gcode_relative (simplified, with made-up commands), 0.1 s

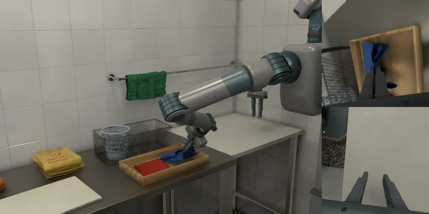R 633 -329 142, -3 -1 -100, 100 7 -3, 40. L 537 343 79, 66 4 -75, -75 -5 -66, 3. Base. Camera -764 1295 710, 83 -51 -24, -53 -85 -2

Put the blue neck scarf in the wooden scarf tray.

T2 G91 G1 X-1.1 Y-0.1 Z-2.5 A0.0 B0.0 C0.0 S0.0
